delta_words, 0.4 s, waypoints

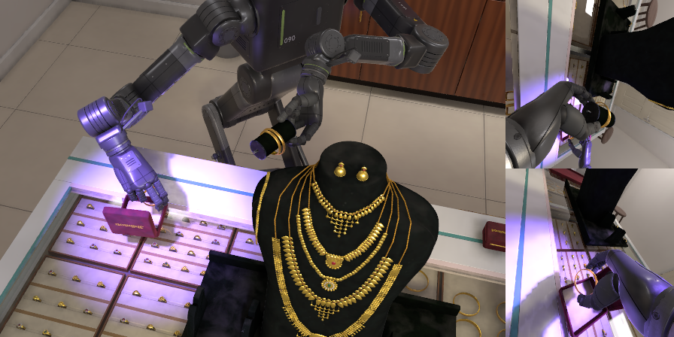R -225 1024 862, 14 99 6, 61 -4 -79, 54, tips 15 12 125, 24 81 125, 6 80 125, -10 42 60, -21 40 55. L 80 846 899, -70 -1 -72, -36 -87 35, 36, tips 16 -21 124, 24 -72 125, 7 -72 125, -10 -43 56, -22 -42 51. Camera 1111, 1 73 68, 100 -1 0

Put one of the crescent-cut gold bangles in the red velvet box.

R left 37 down 36 away 1 tipnear 4 tipleft 8 close 15t500506500i500498500m500497499r500500500l500500500 L right 0 tipaway 0 close 15t504464487i498518495m499517494r500501500l500500500
